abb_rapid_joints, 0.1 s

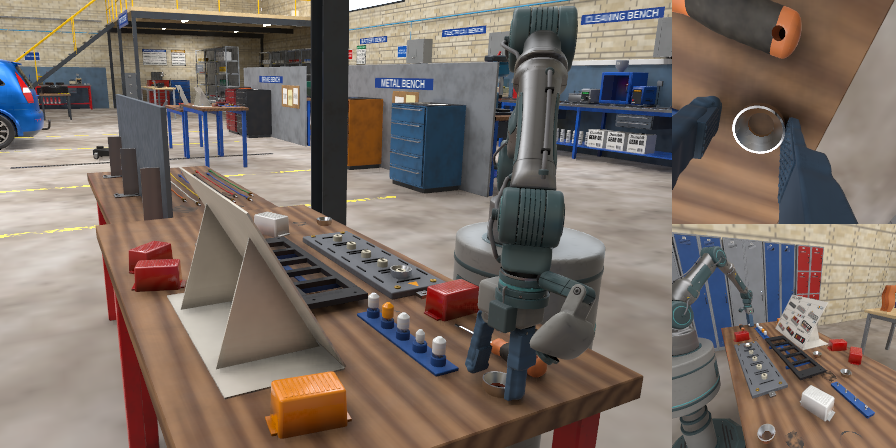R joints -41 44 90 -1 45 42, 491 401 877, 1 0 -100, 0 100 0, 59. Torso joints 173. Base. Camera 1073 883 1301, -50 -83 -25, -86 51 1
MoveAbsJ [-41.2,44.3,90.3,-0.7,44.9,41.8], vmax, fine, tool0;
g_MoveTo 58.9;
Set_torso [173.1];
Set_base [0.0,0.0,0.0];

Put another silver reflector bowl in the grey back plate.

MoveAbsJ [-41.1,44.4,90.1,0.0,45.2,41.1], vmax, fine, tool0;
g_MoveTo 38.9;
Set_base [0.1,0.0,0.0];
